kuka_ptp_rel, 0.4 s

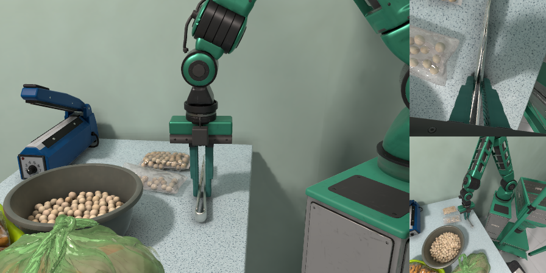R joints -30 31 30 125 17 26 89, 547 309 17, -1 0 -100, -65 -76 1, 16. Camera -93 787 439, 75 -57 -35, -61 -79 -1

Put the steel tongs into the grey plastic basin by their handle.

PTP_REL {A1 1.62, A2 -6.53, A3 1.31, A4 -1.25, A5 -1.65, A6 7.56, A7 0.01}
GRIP(8.4)
